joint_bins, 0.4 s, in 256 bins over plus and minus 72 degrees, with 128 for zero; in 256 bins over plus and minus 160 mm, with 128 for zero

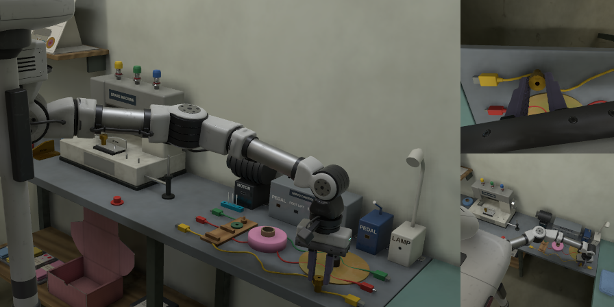R joints 34 86 98 53 88 81 79, 571 -582 38, 0 0 -100, -24 97 0, 24. Torso joints 606. Base. Camera -464 -1099 708, 75 57 -33, 61 -79 5

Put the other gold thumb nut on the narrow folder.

126 131 127 132 127 130 127 3 128 128 128 128
